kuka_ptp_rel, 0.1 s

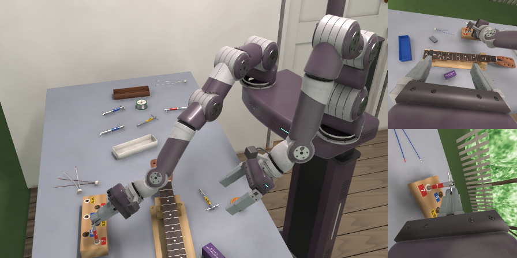R joints -17 83 32 17 61 -27 54, 748 -77 113, 89 -15 -44, 39 -25 89, 3. L joints 18 2 49 114 125 40 16, 456 195 283, 69 -33 -64, -43 -90 0, 94. Torso joints 824. Camera 943 837 1039, -42 -71 -56, -85 52 -1

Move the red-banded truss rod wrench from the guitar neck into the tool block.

R: PTP_REL {A1 -0.04, A2 -0.08, A3 0.31, A4 -0.19, A5 -0.18, A6 -0.18, A7 0.22}
R: GRIP(19.6)
L: PTP_REL {A1 0.02, A2 -0.07, A3 0.03, A4 0.07, A5 0.01, A6 0.03, A7 -0.04}
